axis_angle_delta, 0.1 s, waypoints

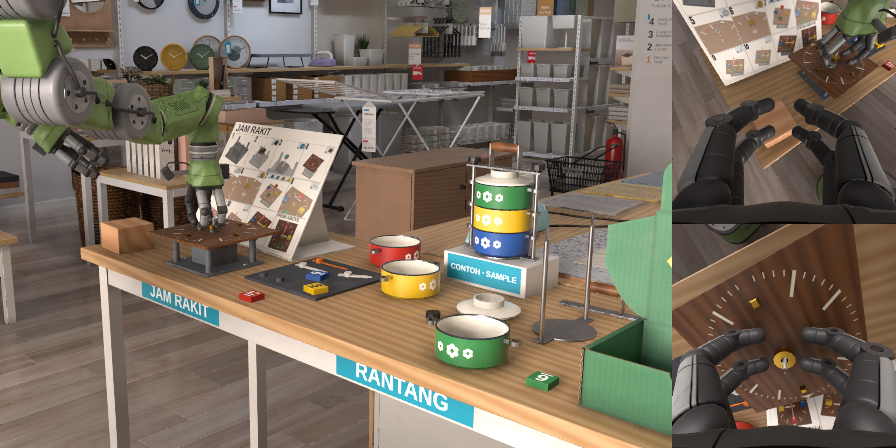R 600 -74 82, 0 0 -100, 54 84 0, 34, tips 18 -25 131, 18 25 131, -18 25 130, -18 -25 131. L 559 205 197, 53 -59 -62, -74 -67 0, 21, tips 18 18 147, 18 -18 147, -18 -18 147, -18 18 147. Base. Camera -661 -1199 462, 82 52 -22, 54 -84 0

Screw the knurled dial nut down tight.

right position: -0.2 -1.5 -0.1; rotation: 0.00 0.00 1.00 52.1; gripper: 3.4; thumb: 0.0 0.0 0.0; index: 0.0 0.0 0.0; middle: 0.0 0.0 -0.1; ring: 0.0 0.0 0.0
left position: 0.0 0.0 0.0; rotation: -0.91 -0.34 -0.25 0.6; gripper: 2.1; thumb: 0.0 0.0 -0.1; index: 0.0 0.0 -0.1; middle: 0.0 0.0 -0.1; ring: 0.0 0.0 0.0
base: 0.0 0.0 0.0
